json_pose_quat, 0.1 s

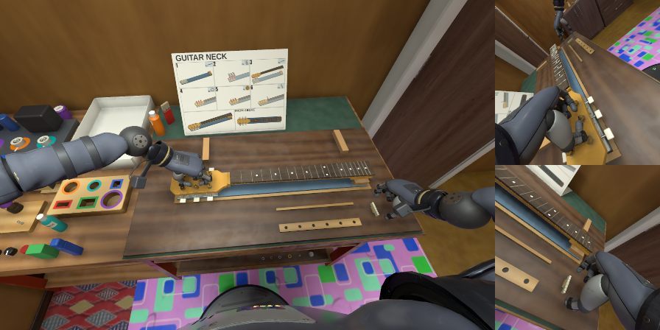R 333 -457 906, 0 0 -100, 100 -9 0, 36, tips 15 11 125, 15 82 126, 6 43 74, -10 40 66, -22 39 60. L 480 94 921, 0 -2 -100, 9 100 -2, 10, tips 18 -29 106, 18 -64 108, 6 -43 74, -10 -40 66, -22 -40 59. Base. Head -9 54. Camera 122 -11 1492, 58 -9 -81, -16 -99 0
{"right": {"position": [0.333, -0.457, 0.906], "rotation": [0.001, 0.738, 0.675, 0.001], "gripper": 0.036, "thumb": [0.015, 0.011, 0.125], "index": [0.015, 0.082, 0.126], "middle": [0.006, 0.043, 0.074], "ring": [-0.010, 0.040, 0.066], "little": [-0.022, 0.039, 0.060]}, "left": {"position": [0.480, 0.094, 0.921], "rotation": [0.000, -0.045, -0.999, 0.010], "gripper": 0.010, "thumb": [0.018, -0.029, 0.106], "index": [0.018, -0.064, 0.108], "middle": [0.006, -0.043, 0.074], "ring": [-0.010, -0.040, 0.066], "little": [-0.022, -0.040, 0.059]}, "base": [0.000, 0.000, 0.000], "head": [-0.157, 0.943]}

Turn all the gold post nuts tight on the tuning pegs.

{"right": {"position": [0.334, -0.457, 0.906], "rotation": [0.000, 0.737, 0.675, 0.000], "ring": [-0.010, 0.040, 0.067], "little": [-0.021, 0.040, 0.060]}, "left": {"position": [0.479, 0.092, 0.919], "rotation": [0.002, -0.225, -0.974, 0.014], "index": [0.017, -0.064, 0.107], "little": [-0.021, -0.040, 0.059]}}
